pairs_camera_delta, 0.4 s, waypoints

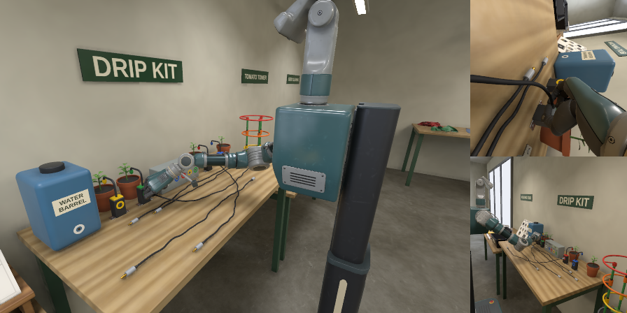R -370 174 963, -63 61 48, -44 23 -87, 0, tips 20 39 103, 19 55 106, 7 44 68, -10 40 60, -21 40 55. Base. Camera 513, 2 -95 -31

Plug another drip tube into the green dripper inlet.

position x=-11 y=-7 z=+7 rotation rx=-8.8 ry=-1.2 rz=+4.8 thumb thumb_x=-1 thumb_y=+9 thumb_z=-3 index index_x=+2 index_y=-11 index_z=-5 middle middle_x=+0 middle_y=+0 middle_z=-4 ring ring_x=+0 ring_y=+1 ring_z=-4 little little_x=+0 little_y=+1 little_z=-3 | base forward=+0 left=+0 turn_left=+0.0
